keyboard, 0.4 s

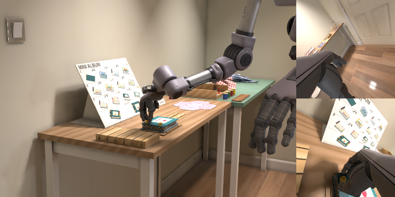R -1 387 1555, -2 100 5, -47 -5 88, 22, tips 14 28 124, 22 65 125, 5 66 125, -11 41 62, -27 39 55. L 241 200 665, 0 100 0, 88 0 48, 96, tips 15 12 123, 26 -105 124, 5 -106 125, -16 -106 122, -40 -102 103. Base. Camera 439, 0 19 98, 100 -1 0

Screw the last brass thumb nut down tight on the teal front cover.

R> d1 r1 q50 x1 middle 0 -1 0 ring 0 -1 1 little 0 0 1
